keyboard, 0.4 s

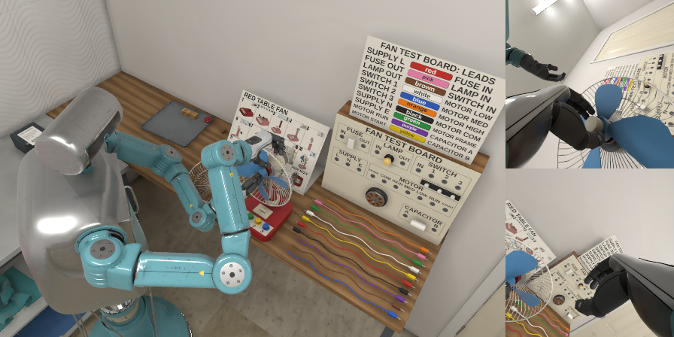R 75 811 847, 49 85 20, 55 -47 69, 34, tips 15 23 125, 21 71 125, 4 71 126. L 31 1016 948, 63 0 78, -42 84 34, 38, tips 15 -20 124, 21 -73 125, 4 -73 126. Base. Camera 1281, 2 71 70, 100 -2 0

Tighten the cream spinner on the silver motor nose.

L> a1 r2 k20 e1 l25 x4 thumb 0 -3 0 index 0 3 0 middle 0 3 0
